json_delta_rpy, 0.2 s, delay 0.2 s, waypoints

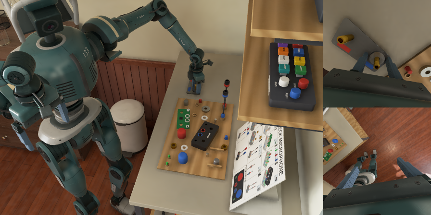R 321 -265 534, 0 0 -100, 0 -100 0, 110. L 248 608 22, 0 0 -100, 80 -60 0, 52. Base. Camera 931 -518 1152, -46 55 -69, 80 59 -6

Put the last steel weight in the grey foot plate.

{"right": {"position": {"x": -0.1, "y": 0.0, "z": 0.6}}, "left": {"position": {"x": 0.0, "y": 0.0, "z": 40.0}, "rotation": {"roll": -0.1, "pitch": -0.1, "yaw": 0.2}}}
